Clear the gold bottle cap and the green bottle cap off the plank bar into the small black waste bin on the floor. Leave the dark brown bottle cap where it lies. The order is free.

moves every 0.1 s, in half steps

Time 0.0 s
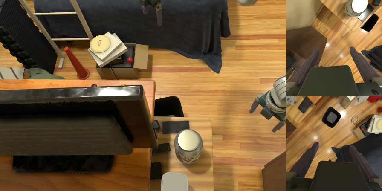C564 R480728446500600500436500576080e500660497 L569727326500600500436500577080e622663343

R500500500500500500460 L500500500500500500460
R486482483494492502460 L474488509498504504460
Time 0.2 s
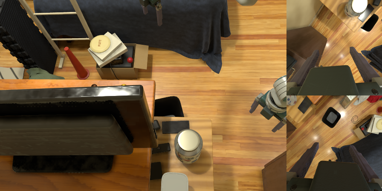C564 R480728446500600500435500576080e500660497 L569727326500600500436500577080e621663343

R461456457487480506460 L434470524496512511460
R442436436482472510500 L403458534494518518500
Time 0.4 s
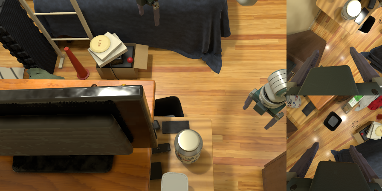C564 R475723440498600494429502570077e499659495 L560723329495600498440499580078e619664343

R440432430479470512500 L396454537494520518500
R440432430479470512460 L396452537494520518460
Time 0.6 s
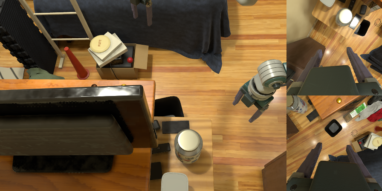C564 R469716433495599486422504562059e497659492 L550719333489599496446497584060e613666343

R440430430478470511460 L396452537495520519460
R441428429478470511464 L396452537494520521463
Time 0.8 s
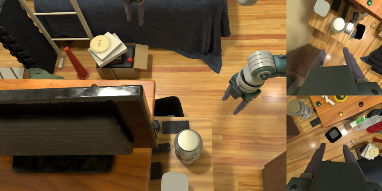C564 R462708426493597478415506553041e494658488 L539714336482598496452495588042e606666343

R443430431479470512500 L397454539494520521500
R440430430479470512500 L397452539494520518500
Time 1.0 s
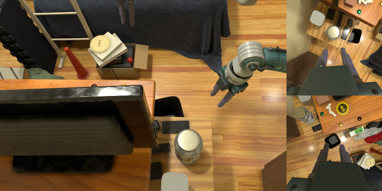C564 R456701418492595470410506543023e492656483 L528709340475597495459494591029e599667344

R443430431479470512500 L397452539494520518500
R443430431479470512500 L397452539495520519500
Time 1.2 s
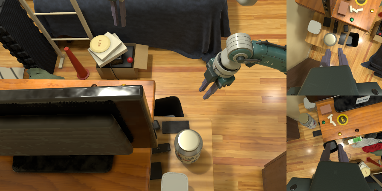C564 R451694411492592462405505532018e489654477 L517704344469595495466494594018e591665345

R443430431478470511500 L397452539494520521500
R444430432478472511500 L398452537494520521500
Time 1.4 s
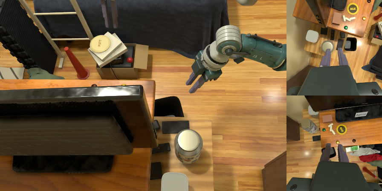C564 R445687404494589455402504521018e487651470 L507699348462592495473494596018e583664347

R444430432479472512500 L398452537494518518500
R457446448483478511500 L398452537494518518500
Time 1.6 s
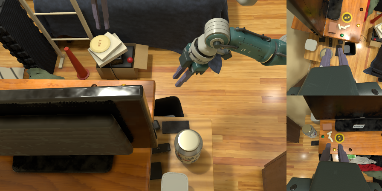C564 R439679397496585448401502511018e485646462 L496694352456590496480495598018e576661350

R477474475 L400452539494520521500
R492496494497498503500 L398452540494520521500
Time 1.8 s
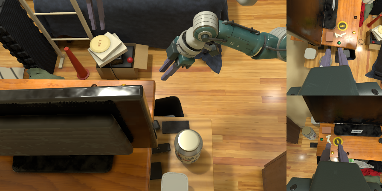C564 R438678396496584446400501509018e485642458 L486689356450586498488496599018e570657353

L397450539494520521500
L397450539494520521500
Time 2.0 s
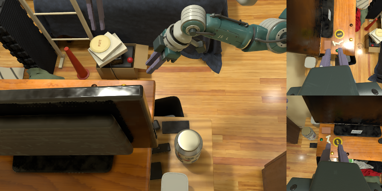C564 R438678396496584445400500509018e485642458 L475684360444583500495497600018e563653357

L397450539494520521500
L421462529494514515500
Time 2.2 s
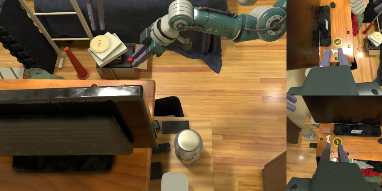C564 R438678396495584445400500509018e485642459 L465679364439579502502499600018e557647363

L459478516
hold
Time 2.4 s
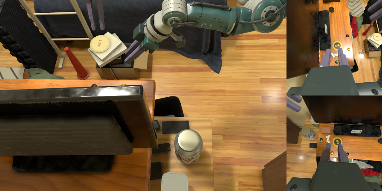C564 R438678396495584445400500509018e485642459 L462677365438578502504500600018e554643366

L499500498501500502500
hold
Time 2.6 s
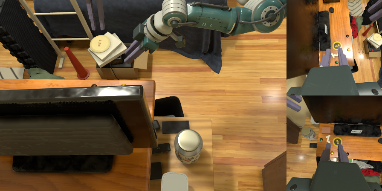C564 R438678396495584445400500509018e485642459 L462677365437578502504500600018e554643366

hold
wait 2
L500502500
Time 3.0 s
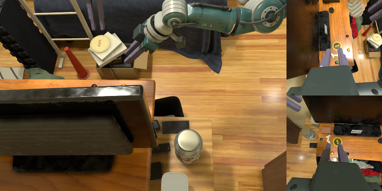C564 R438678396495584445400500509018e485642459 L462678365437578502504500600018e554643366

R500506500 L500506500
R500512500e500512500 L500514500e500514497
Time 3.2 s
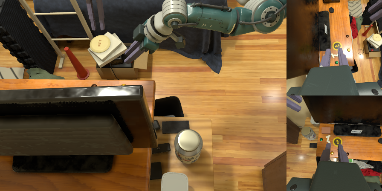C564 R438678396495584446400500509018e485642459 L462678365437578502504500600018e554643366

R500520500e500520500 L500522500e500522497
R500526500e500528500 L500526500e500530497
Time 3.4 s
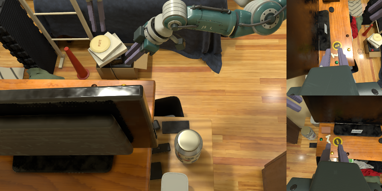C564 R438680396495584446400500509018e485645459 L462681365437578502504500600018e554645366

R500532500e500532500 L500530500e500532500
R501540502e500540500 L500540500e500540500
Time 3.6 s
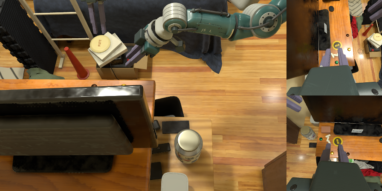C564 R438684396495584446400500509018e485648459 L462683365437578502504500600018e554649366

R500546500e500546500 L500546500e500546500
R500552500e500550500 L500552500e502550499
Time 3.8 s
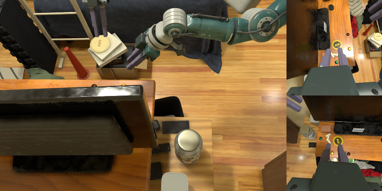C564 R438688396495584446400500509018e485653459 L462688365437578502504500600018e554653366

R500556500e500552500 L500556500e502554499
R500558500e501552502 L500558500e501554502
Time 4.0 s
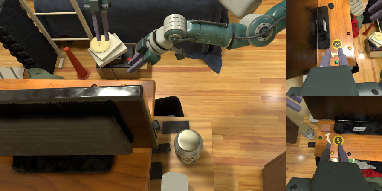C564 R438694396496584446400500509018e485658459 L462694365437578502504500600018e554659366

R500552500e500548500 L500552500e501550502
R500544500e500544500 L500544500e500544500
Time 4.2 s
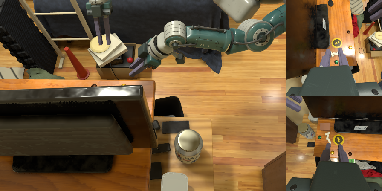C564 R438700396496584446400500509018e485663459 L462700365437578503504500600018e554664366

R500542500e500544500 L500540500e502544499
R500542500e500544500 L500542500e502544499
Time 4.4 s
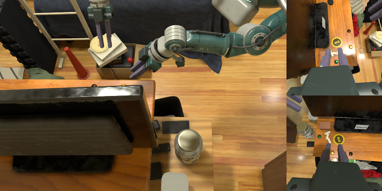C564 R438704396495584446400500509018e485668459 L462704365437578502504500600018e554669366

R500544500e500544500 L499544498e500546500
R500550500e500548500 L499550498e500550500
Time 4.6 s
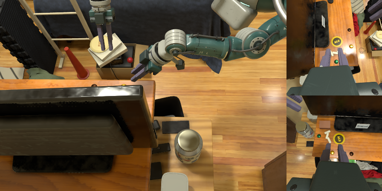C564 R438709396495584446400500509018e485672459 L462709365437578502504500600018e554673366

R500550500e502550499 L500552500e502550499
R500546500e502546499 L500546500e502548499
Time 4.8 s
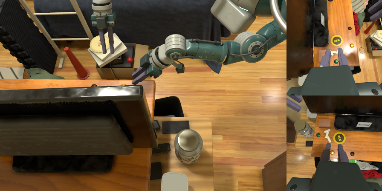C564 R438714396495584446400500509018e485678459 L462714365437578502504500600018e554678366

R500544500e500544500 L500544500e502546499
R500548500e500546500 L501546502e500548500
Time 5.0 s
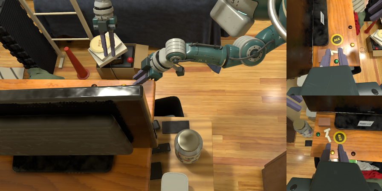C564 R438719396495584446400500509018e485682459 L462719365437578502504500600018e554683366

R500546500e500546500 L500546500e502546499
R500546500e500546500 L500546500e500546500
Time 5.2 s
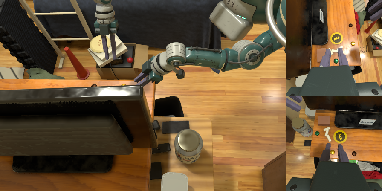C564 R438724396495584446400500509018e485687459 L462724365437578503504500600018e554688366

R500544500e500544500 L499544498e500546500
R500546500e500546500 L500548500e500548500
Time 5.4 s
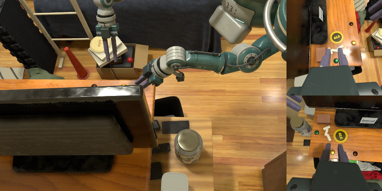C564 R438727396495584446400500509018e485692459 L462727365437578502504500600018e554693366

R500546500e502548499 L500548500e502548499
R500546500e502546499 L500546500e502546499
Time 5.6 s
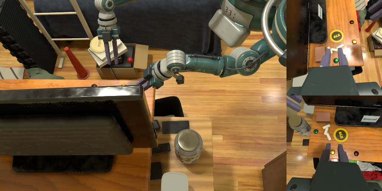C564 R438733396495584446400500509018e485697459 L462733365437578502504500600018e554698366

R500546500e500544500 L500544500e500546500
R500548500e500546500 L500546500e500548500
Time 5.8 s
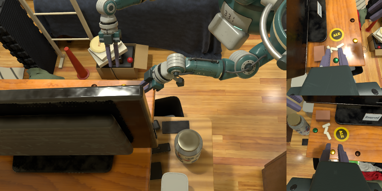C564 R438737396495584445400500509018e485702459 L462737365437578502504500600018e554702366

R500544500e500546500 L500546500e500546500
R500548500e500548500 L500548500e502548499
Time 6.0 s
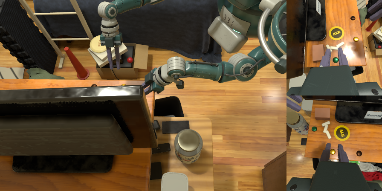C564 R438743396495584446400500509018e485706459 L462743365437578502504500600018e554707366

R500546500e500546500 L500546500e502548499
R500546500e500546500 L500546500e500548500
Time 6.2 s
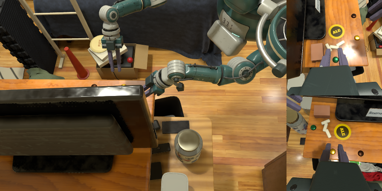C564 R438748396495584446400500509018e485711459 L462748365437578502504500600018e554712366

R500546500e500546500 L500548500e500548500
R500550500e500548500 L500548500e500548500
